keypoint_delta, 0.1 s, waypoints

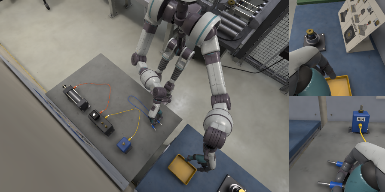R 165 1262 384, 34 85 -40, -75 -1 -66, 0, tips 27 40 132, 28 69 134, 9 53 90. L 319 961 52, -53 84 -13, -77 -41 50, 50, tips 21 -10 153, 21 -106 155, 9 -55 93. Base. Camera 2110, 4 90 44, 100 -5 0

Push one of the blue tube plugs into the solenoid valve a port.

R499507499496499497503499503t499508497i502493497m500500494 L498501500504503496498498501t501500500i500500500m500500500 B500500500
